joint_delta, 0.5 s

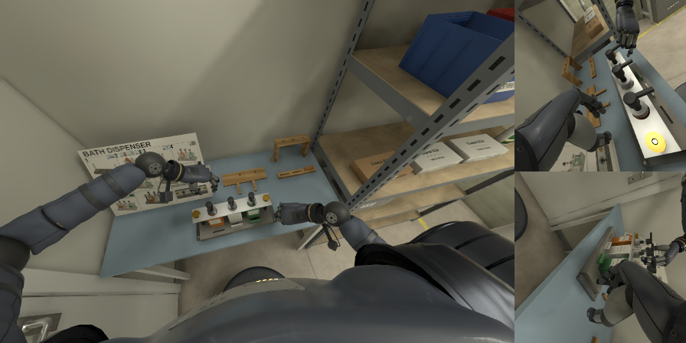R joints -27 32 -8 124 52 -50 -91, 345 -185 78, 57 -2 -82, -2 100 -4, 33, tips 15 13 124, 15 80 126, 6 43 74, -10 40 66, -22 39 60. L joints 54 44 -74 102 83 -52 -33, 471 95 158, 0 0 -100, -18 98 0, 34, tips 15 -22 125, 23 -71 126, 6 -71 125, -10 -40 66, -22 -39 60. Torso joints 889. Base. Camera 120 -18 730, 56 -13 -82, -23 -97 0

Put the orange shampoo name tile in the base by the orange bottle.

R674557506342624453445501t500500500i500500500m500500500r500500499l500500500 L500501500501500500501501t500500500i500499500m500500501r500500499l500500500 B500500500
